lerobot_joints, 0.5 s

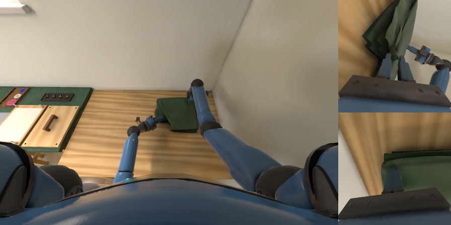R joints -4 37 56 0 -81 -91, 693 -171 888, 21 2 -98, -97 -8 -21, 0. L joints -1 -9 98 -120 48 20, 524 63 899, 65 -66 -38, 26 -28 92, 20. Torso joints 727. Base. Head 0 57. Camera 99 0 1639, 54 0 -84, 0 -100 0
{"right_j1.pos": -4.2, "right_j2.pos": 37.2, "right_j3.pos": 56.2, "right_j4.pos": 0.1, "right_j5.pos": -81.4, "right_j6.pos": -90.7, "right_grip.pos": 0, "left_j1.pos": -1.0, "left_j2.pos": -8.5, "left_j3.pos": 97.7, "left_j4.pos": -119.8, "left_j5.pos": 48.4, "left_j6.pos": 19.8, "left_grip.pos": 21, "t1.pos": 726.5, "forward.pos": 0.0, "left.pos": 0.0, "turn_left.pos": 0.0, "pan.pos": 0.1, "tilt.pos": 57.4}

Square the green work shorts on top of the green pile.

{"right_j1.pos": -4.2, "right_j2.pos": 37.4, "right_j3.pos": 55.5, "right_j4.pos": 0.1, "right_j5.pos": -81.0, "right_j6.pos": -90.7, "right_grip.pos": 0, "left_j1.pos": -0.2, "left_j2.pos": -8.6, "left_j3.pos": 95.7, "left_j4.pos": -117.4, "left_j5.pos": 48.4, "left_j6.pos": 16.6, "left_grip.pos": 9, "t1.pos": 726.3, "forward.pos": -0.1, "left.pos": 0.1, "turn_left.pos": 0.0, "pan.pos": 0.2, "tilt.pos": 57.3}
